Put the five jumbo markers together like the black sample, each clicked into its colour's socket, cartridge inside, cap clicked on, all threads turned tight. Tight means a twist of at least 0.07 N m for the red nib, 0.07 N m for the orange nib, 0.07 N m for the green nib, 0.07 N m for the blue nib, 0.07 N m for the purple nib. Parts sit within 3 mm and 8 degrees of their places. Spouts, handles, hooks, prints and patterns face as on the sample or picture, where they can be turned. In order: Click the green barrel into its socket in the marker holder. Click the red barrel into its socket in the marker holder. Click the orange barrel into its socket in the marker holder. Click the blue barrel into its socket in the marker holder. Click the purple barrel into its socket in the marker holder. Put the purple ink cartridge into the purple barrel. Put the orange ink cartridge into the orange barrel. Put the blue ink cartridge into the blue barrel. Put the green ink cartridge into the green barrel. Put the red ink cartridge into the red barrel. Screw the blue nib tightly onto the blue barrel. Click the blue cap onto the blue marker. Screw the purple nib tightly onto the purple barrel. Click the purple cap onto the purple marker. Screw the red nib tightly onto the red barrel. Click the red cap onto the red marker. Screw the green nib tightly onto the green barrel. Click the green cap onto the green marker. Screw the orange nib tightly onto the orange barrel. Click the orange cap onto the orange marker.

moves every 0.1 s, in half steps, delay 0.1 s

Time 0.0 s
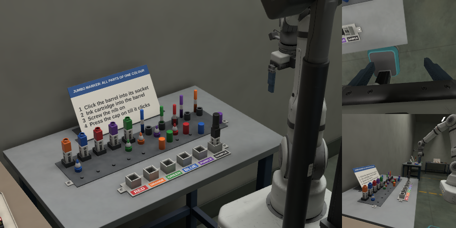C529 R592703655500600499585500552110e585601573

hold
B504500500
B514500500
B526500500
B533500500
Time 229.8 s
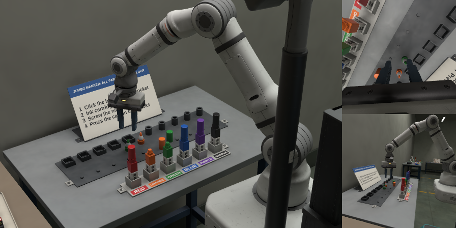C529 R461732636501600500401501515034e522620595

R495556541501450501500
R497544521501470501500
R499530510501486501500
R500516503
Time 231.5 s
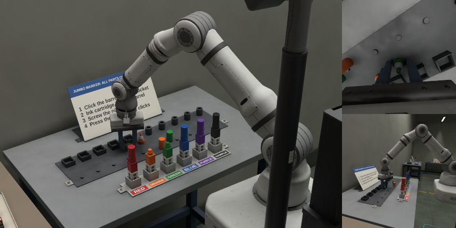C529 R459756644500600500401500483034e514632604

R500500500500500500482
hold
hold
hold
hold
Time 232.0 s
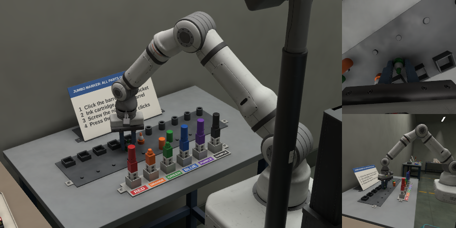C529 R459756644500600500401500483023e514632604

hold
hold
R500500500500500500504
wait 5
R503474497
R508446494500496500500
R525418479500488500500
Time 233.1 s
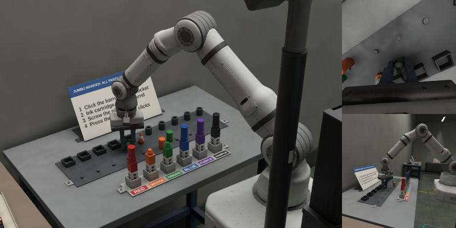C529 R460751643500600500402500482023e516629602

R542412463500478500500
R559416448500470500500
R568428438500466500500
R575438433499462499500
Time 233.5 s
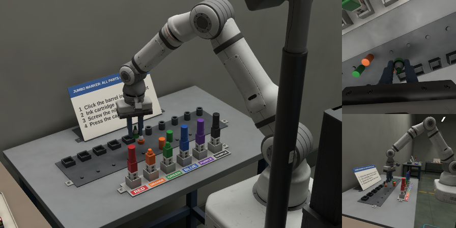C529 R469736636500600500405500467023e524619595

R578444430500460497500
R580450427500458497500
R579458429500460500500
R568476438499464499500
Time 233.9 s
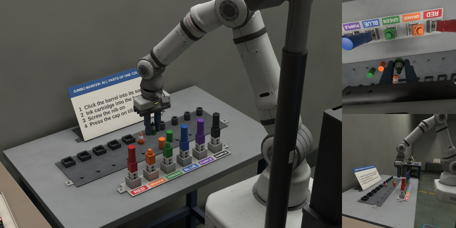C529 R486724620500600501420501440023e544604580

R555496452499472499500
R531512472499484499500
R515518487500492500500
R504512496
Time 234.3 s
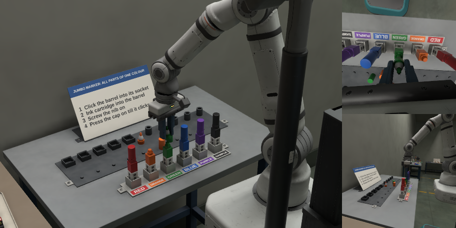C529 R494725613500600500429500430023e549602576

hold
hold
hold
R500510500
R500518500
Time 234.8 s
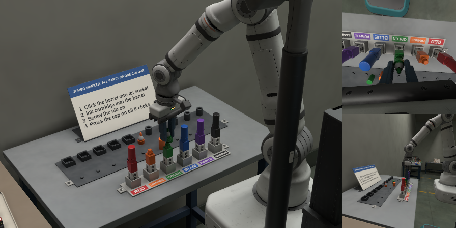C529 R494726613500600500429501429023e549602576

R500522500
R500520500
R500516500
R500510500
